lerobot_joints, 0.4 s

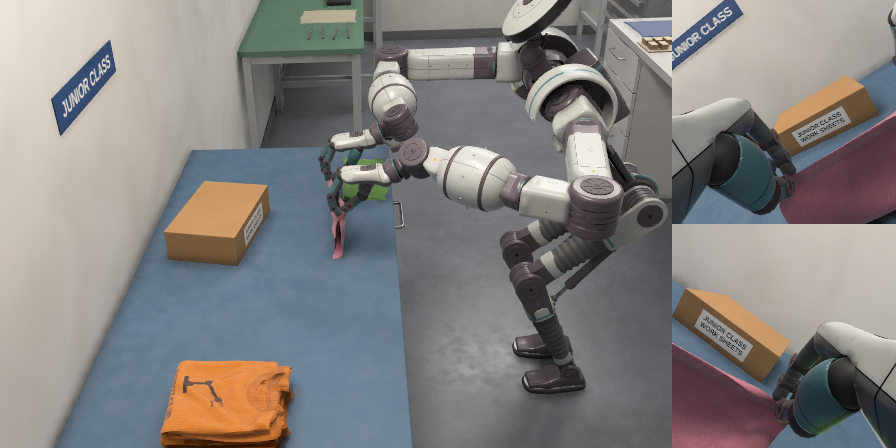R joints 124 12 -92 107 25 -94 94, 767 188 915, 43 0 -90, 90 0 43, 0, tips 21 53 151, 30 68 154, 6 67 153. L joints 85 84 -50 124 38 -47 57, 737 416 932, 43 0 -90, -90 1 -43, 0, tips 23 -51 151, 31 -68 154, 6 -64 152. Torso joints 294. Base. Camera 682 2127 1892, 4 -86 -51, -100 -2 -4
{"right_j1.pos": 123.7, "right_j2.pos": 12.0, "right_j3.pos": -92.5, "right_j4.pos": 107.2, "right_j5.pos": 25.1, "right_j6.pos": -93.8, "right_j7.pos": 94.4, "right_grip.pos": 0, "right_thumb_x.pos": 21.4, "right_thumb_y.pos": 52.5, "right_thumb_z.pos": 151.0, "right_index_x.pos": 29.9, "right_index_y.pos": 67.8, "right_index_z.pos": 153.6, "right_middle_x.pos": 6.0, "right_middle_y.pos": 66.8, "right_middle_z.pos": 152.5, "left_j1.pos": 85.1, "left_j2.pos": 84.2, "left_j3.pos": -49.8, "left_j4.pos": 124.0, "left_j5.pos": 38.4, "left_j6.pos": -46.9, "left_j7.pos": 57.1, "left_grip.pos": 0, "left_thumb_x.pos": 23.0, "left_thumb_y.pos": -51.1, "left_thumb_z.pos": 151.4, "left_index_x.pos": 30.7, "left_index_y.pos": -68.3, "left_index_z.pos": 153.8, "left_middle_x.pos": 5.7, "left_middle_y.pos": -63.5, "left_middle_z.pos": 151.8, "t1.pos": 293.8, "forward.pos": 0.0, "left.pos": 0.0, "turn_left.pos": 0.0}

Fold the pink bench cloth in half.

{"right_j1.pos": 123.5, "right_j2.pos": 11.8, "right_j3.pos": -94.0, "right_j4.pos": 109.8, "right_j5.pos": 22.6, "right_j6.pos": -96.1, "right_j7.pos": 96.9, "right_grip.pos": 0, "right_thumb_x.pos": 24.6, "right_thumb_y.pos": 71.7, "right_thumb_z.pos": 143.0, "right_index_x.pos": 29.3, "right_index_y.pos": 54.3, "right_index_z.pos": 148.3, "right_middle_x.pos": 6.5, "right_middle_y.pos": 63.5, "right_middle_z.pos": 150.5, "left_j1.pos": 82.7, "left_j2.pos": 87.3, "left_j3.pos": -50.5, "left_j4.pos": 126.8, "left_j5.pos": 33.0, "left_j6.pos": -44.1, "left_j7.pos": 62.9, "left_grip.pos": 0, "left_thumb_x.pos": 24.3, "left_thumb_y.pos": -69.6, "left_thumb_z.pos": 144.1, "left_index_x.pos": 29.4, "left_index_y.pos": -53.0, "left_index_z.pos": 147.5, "left_middle_x.pos": 6.2, "left_middle_y.pos": -61.5, "left_middle_z.pos": 150.9, "t1.pos": 294.0, "forward.pos": 0.0, "left.pos": 0.2, "turn_left.pos": 0.0}
